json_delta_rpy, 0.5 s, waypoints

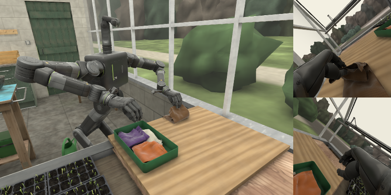R 427 -396 1011, 57 0 -82, 82 0 57, 20, tips 15 30 124, 21 64 125, 4 65 125, -12 65 122, -27 67 109. L 477 109 862, 50 -30 -81, -69 42 -59, 0, tips 15 -36 125, 22 -51 126, 4 -50 126, -12 -47 122, -28 -50 109. Base. Camera 772 -1008 1379, -40 84 -36, 91 42 -4

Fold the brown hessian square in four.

{"right": {"position": {"x": -0.1, "y": 0.0, "z": -0.1}, "rotation": {"roll": 0.0, "pitch": 0.1, "yaw": 0.0}, "thumb": {"thumb_x": 0.0, "thumb_y": 0.1, "thumb_z": 0.0}, "index": {"index_x": 0.0, "index_y": 0.9, "index_z": -0.1}, "middle": {"middle_x": 0.2, "middle_y": 0.7, "middle_z": 0.1}, "ring": {"ring_x": 0.0, "ring_y": 0.2, "ring_z": 0.1}, "little": {"little_x": -0.2, "little_y": -0.5, "little_z": -0.6}}, "left": {"position": {"x": -21.8, "y": 13.9, "z": -16.7}, "rotation": {"roll": -4.2, "pitch": -6.4, "yaw": 0.2}, "thumb": {"thumb_x": 1.5, "thumb_y": -19.2, "thumb_z": -6.6}, "index": {"index_x": -2.0, "index_y": 11.0, "index_z": -4.6}, "middle": {"middle_x": -0.3, "middle_y": 5.4, "middle_z": -2.7}, "ring": {"ring_x": 0.0, "ring_y": 0.1, "ring_z": 0.0}, "little": {"little_x": 0.1, "little_y": 0.0, "little_z": 0.0}}, "base": {"forward": 0.1, "left": 0.0, "turn_left": 0.0}}
